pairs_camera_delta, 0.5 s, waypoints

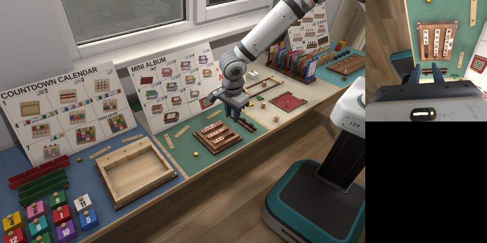R 187 -20 848, 16 68 72, -60 -51 61, 30. Base. Camera 1416, -3 -76 -65

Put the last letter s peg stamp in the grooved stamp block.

position x=+107 y=-144 z=-9 rotation rx=+0.2 ry=-8.7 rz=-8.2 | base forward=+0 left=+0 turn_left=+0.0
